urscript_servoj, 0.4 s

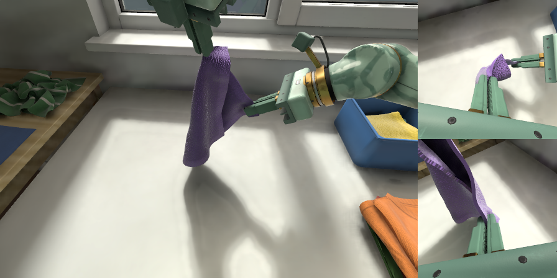R joints 106 45 -88 104 -83 46 -35, 590 -48 189, 23 78 -58, 96 -29 -1, 3. L joints 142 26 -94 99 129 -96 74, 564 51 330, 43 -15 -89, -48 -87 -8, 4. Torso joints 169. Base. Head 6 46. Camera 228 8 461, 69 7 -72, 10 -99 0
servoj([1.8579, 0.7853, -1.5384, 1.8102, -1.4484, 0.7969, -0.6091]) # right
rq_move(248) # right
servoj([2.4703, 0.4454, -1.6423, 1.7219, 2.2516, -1.6719, 1.2855]) # left
rq_move(246) # left
set_torso([0.169])
set_base([0.000, 0.000, 0.0000])
set_head([0.1011, 0.8005])

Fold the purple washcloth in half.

servoj([1.9626, 0.8029, -1.5713, 1.8836, -1.4740, 0.9631, -0.6273]) # right
rq_move(255) # right
servoj([2.3700, 0.5957, -1.5095, 1.8511, 2.2504, -1.6107, 1.0073]) # left
rq_move(241) # left
set_head([0.1030, 0.7995])
